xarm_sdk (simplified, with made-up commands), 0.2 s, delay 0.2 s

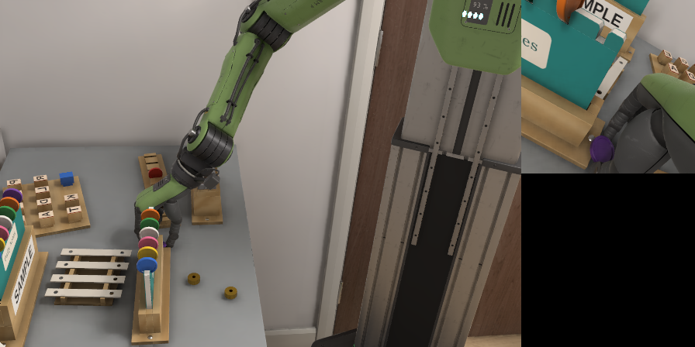R 294 -495 15, 13 6 -99, 50 -86 1, 17, tips 15 23 125, 15 67 126, 6 44 74, -10 40 66. Base. Camera 1094 18 787, -78 -30 -54, -38 92 5
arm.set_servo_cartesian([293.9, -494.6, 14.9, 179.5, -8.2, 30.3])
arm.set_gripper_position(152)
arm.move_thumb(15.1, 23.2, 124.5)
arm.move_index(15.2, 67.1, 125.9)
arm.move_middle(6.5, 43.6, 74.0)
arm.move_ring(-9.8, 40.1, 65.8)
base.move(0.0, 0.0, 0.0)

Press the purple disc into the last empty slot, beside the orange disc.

arm.set_servo_cartesian([296.0, -498.3, 16.3, 179.3, -8.1, 30.2])
arm.set_gripper_position(15)
arm.move_thumb(16.0, 30.3, 122.6)
arm.move_index(16.2, 59.7, 123.3)
arm.move_middle(6.5, 43.7, 68.8)
arm.move_ring(-9.8, 40.2, 60.5)
base.move(-0.1, 0.0, 0.0)
